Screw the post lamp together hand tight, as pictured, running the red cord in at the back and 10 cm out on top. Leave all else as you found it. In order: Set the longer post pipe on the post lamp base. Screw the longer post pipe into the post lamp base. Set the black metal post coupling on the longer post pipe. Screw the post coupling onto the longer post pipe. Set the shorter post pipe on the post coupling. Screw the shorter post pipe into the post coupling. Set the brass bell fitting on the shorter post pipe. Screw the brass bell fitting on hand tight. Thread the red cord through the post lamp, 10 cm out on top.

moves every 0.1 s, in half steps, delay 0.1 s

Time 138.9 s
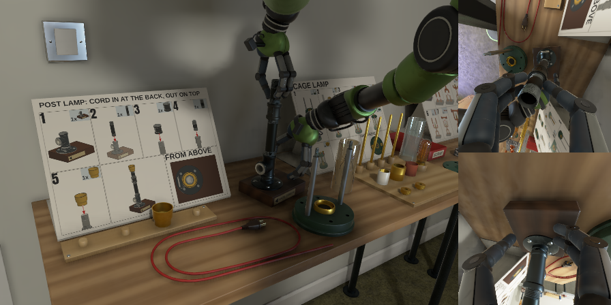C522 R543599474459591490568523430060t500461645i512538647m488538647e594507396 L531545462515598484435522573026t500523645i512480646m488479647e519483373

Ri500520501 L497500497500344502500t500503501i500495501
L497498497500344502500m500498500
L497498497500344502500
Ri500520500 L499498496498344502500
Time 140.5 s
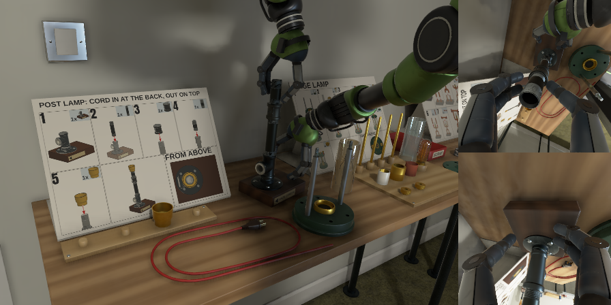C522 R543599474459590490568523430060t500461645i512538646m488538647e594507396 L532545462482597513579522443036t500527646i512474647m488474647e517472381

L502498502502342498500
L502500502502352498500
L502500502501392496500
L502500502502436498500
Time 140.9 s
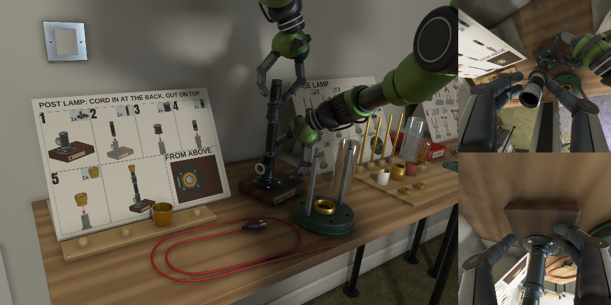C522 R543599474459590490568523430060t500461645i512538646m488538647e594507396 L531544462478598496596522519036t500527646i512474647m488474647e516479376

L502500500
hold
hold
hold
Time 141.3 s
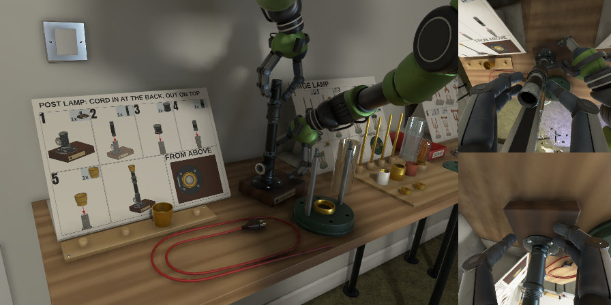C522 R543599474459590490568523430060t500461645i512538646m488538647e594507396 L532545462480598492590521537036t500527646i512474647m488474647e516481375

L500500500500502500500t500495500i500505500m500504500
Lm500505500
L500500498500504500500t500494500i500505500m500505500
L500498498500504500500t500494500i500505500m500505500
L500498498500506500500i500505500m500505500
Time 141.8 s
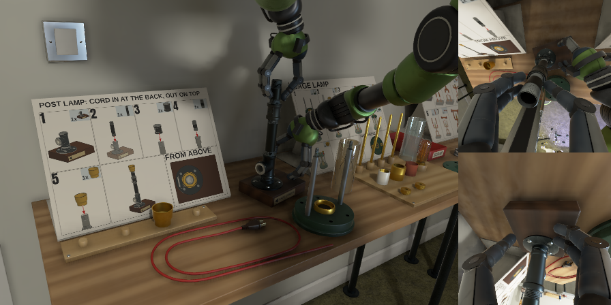C522 R543599474459590490568523430060t500461645i512538646m488538647e594507396 L532545463480598492591521536027t500523646i512478647m488478647e516481375

Lt500496499i500503499m500503499
L500500498500504500500t500491496i500506498m500506498
L500500498500510500500t500490496i500506498m500506498
Ri500519501 L500500498500546500500
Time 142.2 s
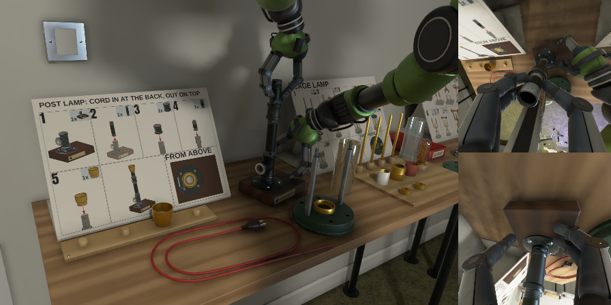C522 R543599474459590490568523430060t500461645i512538646m488538647e594507396 L532545462480598493592521534019t500519645i512482646m488482646e516481375

L499498496500586500500t500489496i500507497m500507497
L499498494500620500500i500508497m500508497
L496498493500642500500t500487495i500509497m500509497
L496498493498652500500i500509497
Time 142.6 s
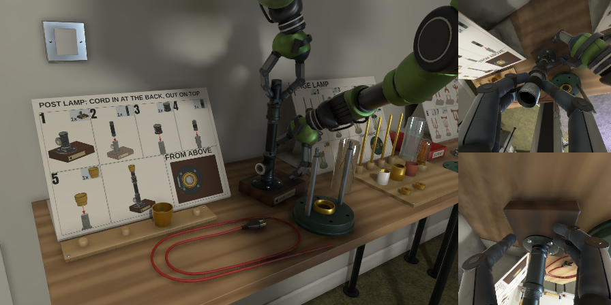C522 R543599474459590490568523430060t500461645i512538646m488538647e594507396 L532545462478598500598522501018t500518645i512483646m488483646e516479377

L495498495498656498500t500486495
L495498495498658498500
Ri500520501 L493498495498658498500
L493498495498658500500
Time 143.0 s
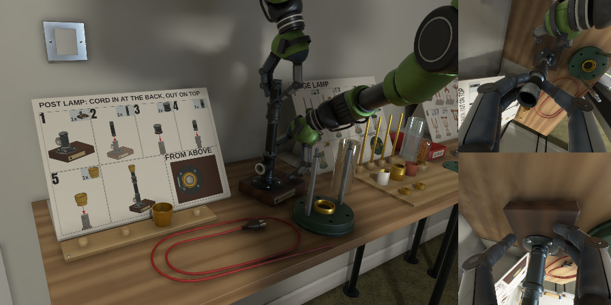C522 R543599474458590490568523430059t500461645i512538646m488538647e594507396 L532545462485598516567522429017t500518645i512484646m488483646e517472381

L493498497498658502500
L492498500498658502500
L492498502498658502500
Ri500521501 L492498502498658502500t500487496i500508498m500507498
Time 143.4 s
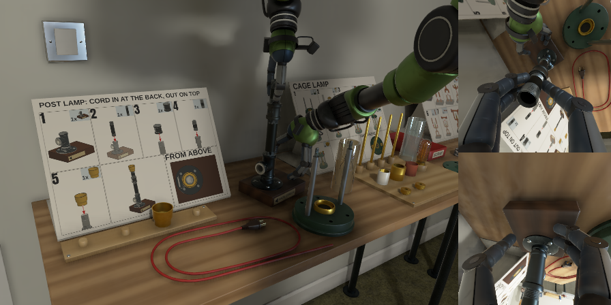C522 R543599474459590490568523430059t500461645i512538646m488538647e594507396 L531545462502598522492522403017t500518645i512484646m488484646e519468383

L493498504498658502500
L495498503501660504500
L495498505501660504500t500488496i500508497
L497500505501660504500t500489496i500507497m500506498
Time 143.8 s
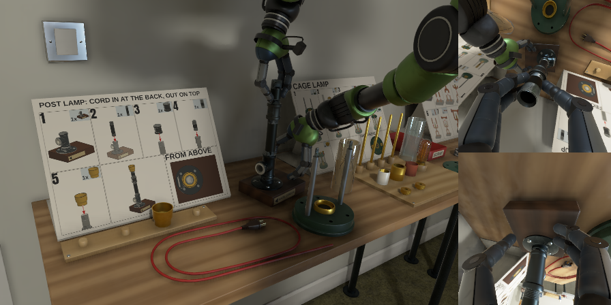C522 R543599474459591490568523430059t500461645i512538646m488538647e594507396 L531545462518598512422522442017t500518645i512484646m488483646e520470382

L499500506501658504500t500490496i500506497
L499498506502658502500t500491497i500506498m500505498
L501498506502658502500
L503500505502658502500t500490497m500506498
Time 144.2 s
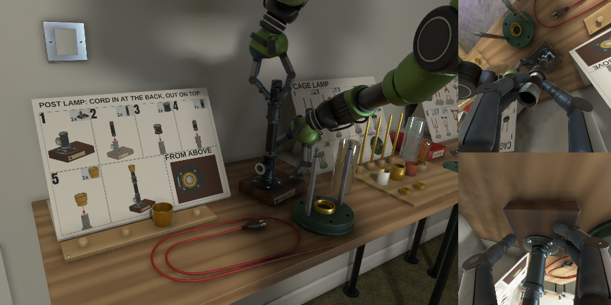C522 R543599474459591490568523430060t500461645i512538646m488538647e594507396 L531545462521598495405522520018t500518645i512483646m488483646e520477377

L503500503502658502500i500507498m500507498
L505500503502658502500
L505500503502650500500
L502500502504610499500m500506498
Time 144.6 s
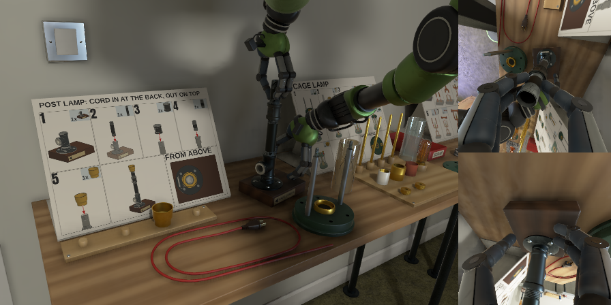C522 R543599474459591490568523430060t500461645i512538646m488538647e594507396 L531545463510598480452522585018t500518645i512483646m488483646e519482373

L502498502504564499500
Lt500491497i500506498m500505498
Ri500520501 Lt500492497
L500500500500504498500t500493497
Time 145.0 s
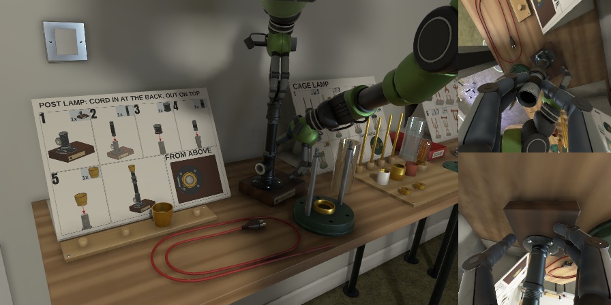C522 R543599474459590490568523430060t500461645i512538646m488538647e594507396 L531545463500598480497520598018t500518645i512483646m488483646e518484372

Li500505498
Li500506498
Lt500491497i500507497m500507498
Lt500493498i500506498m500505499
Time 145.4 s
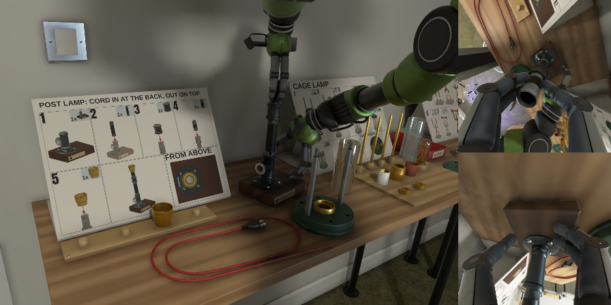C522 R543599474459590490568523430060t500461645i512538646m488538647e594507396 L531545463500598479498521598018t500518645i512483646m488482646e518484372

L500498498500496500500t500498499i500502499m500502499
L500498498500484500500t500501500i500499500m500499500
L497498497500446500500t500502500i500498500m500498500
L495500497500404500500t500503500i500496500m500497500
L495500497500372500500t500504500i500495500m500496500
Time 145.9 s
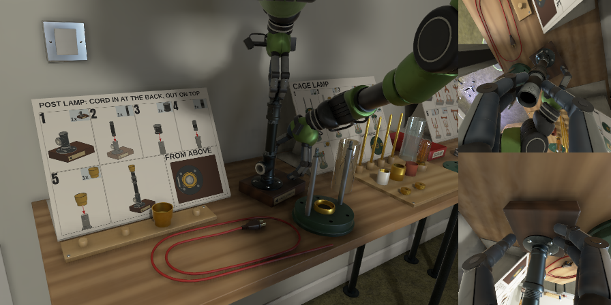C522 R543599474459590490568523430060t500461645i512538646m488538647e594507396 L531545463502598479490521597021t500520645i512482646m488481646e518484372

L495500497500356500500t500507500i500493500m500494500
L495498497500350502500m500495500
L496498499500346502500m500496500
L497500497500346502500
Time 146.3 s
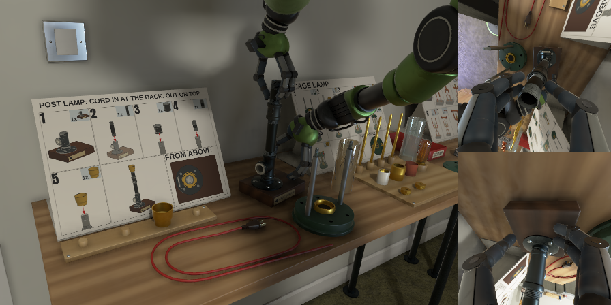C522 R543599474459591490568523430060t500461645i512538646m488538647e594507396 L531545462516598485429522567033t500526645i512475646m488476646e519482374

L497498497500346502500i500499500
L499500494500346502500
Ri500519502 L499498494500346502500
L499500494498346502500
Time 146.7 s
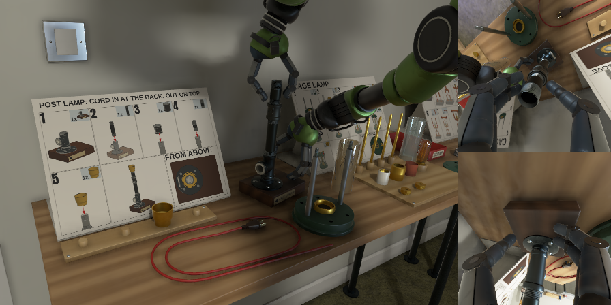C522 R543599474459590490568523430060t500461645i512538646m488538647e594507396 L531545462522598502403522493037t500528645i512474646m488474646e520476378

L499498494498346502500
Ri500519501 L499498494498346500500
L501498494498346500500
L501498494498346500500
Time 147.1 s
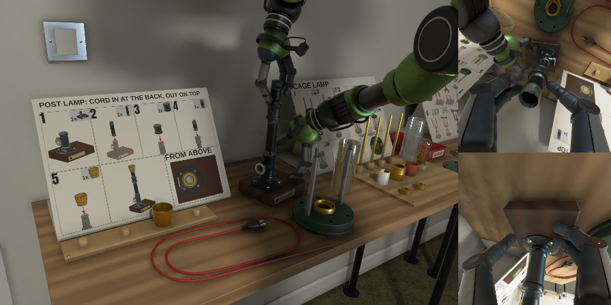C522 R543599474459591490568523430060t500461645i512538647m488538647e594507396 L531545462513598518440522423037t500528645i512474646m488473646e520469383

L503498495498346500500
L503498495498346498500
L503500497498346498500
L504500499500346498500
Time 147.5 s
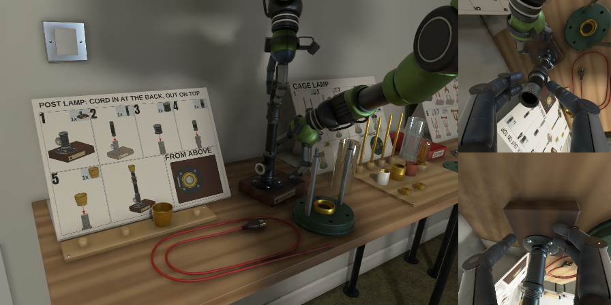C522 R543599474459591490568523430060t500461645i512538647m488538647e594507396 L532545462496598522516522404037t500528645i512474646m488473646e518467384

L504500501500346498500
L502500500500344498500
Ri500520500 L502498502500344498500
L502500502502346498500
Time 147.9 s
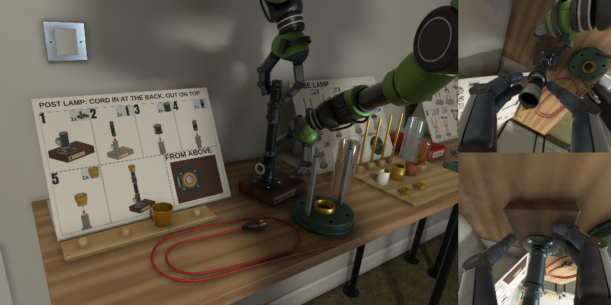C522 R543599474459591490568523430060t500461645i512538647m488538647e594507396 L532545462481597512582522447037t500528645i512474646m488473646e517473381

L500500502502346498500
L500500502502346498500
L500500502502354498500
L503500503503392497500
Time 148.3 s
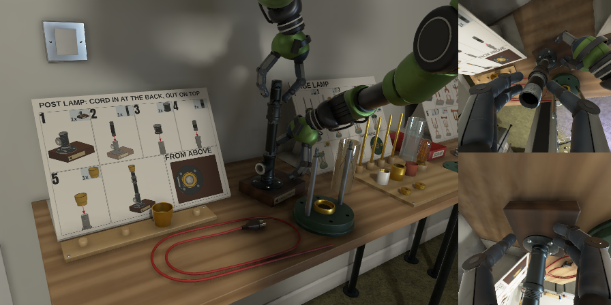C522 R543599474459591490568523430060t500461645i512538646m488538647e594507396 L531545462478597494594522525037t500528645i512474646m488473646e516480376

Ri500519501
L502500500502472500500
hold
hold
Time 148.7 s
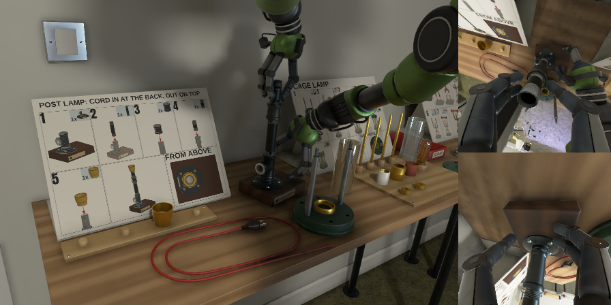C522 R543599474459591490568523430060t500461645i512538646m488538647e594507396 L532545463484598486573521565037t500528645i512474646m488473646e516483373

L500500500500500500500
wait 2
L500498498500502500500t500496500i500503500m500504500
Lt500489500i500511500m500511500
L500498498500504500500t500493498i500505499m500505499
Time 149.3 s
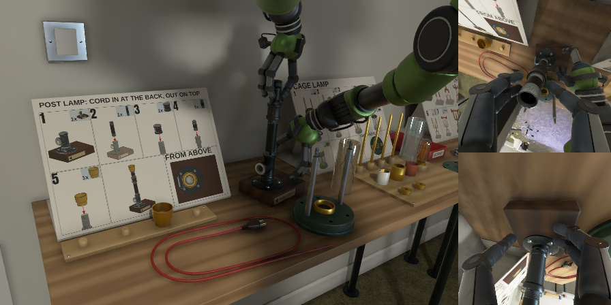C522 R543599474459591490568523430060t500461645i512538646m488538647e594507396 L532545463484598486573521566036t500527645i512474646m488474646e516483373

L500500498500504500500t500499500i500501500m500502500
L500500500500504500500t500501500i500504500m500504500
L500500500500504500500t500502501i500503501m500503501
L500500500500504500500m500504501
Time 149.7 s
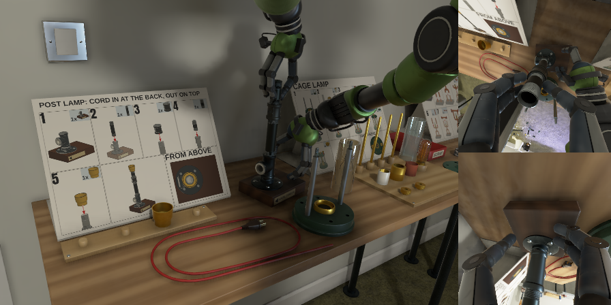C522 R543599474459590490568523430060t500461645i512538646m488538647e594507396 L532545463484598487574521564024t500522645i512480646m488480646e516483373

L500500498500512500500t500494498i500504498m500504498
L502500498500542500500t500481493i500512495m500513495
L501500496500580500500t500472486i500520491m500521490
L501498496500612500500t500478490i500516494m500518493
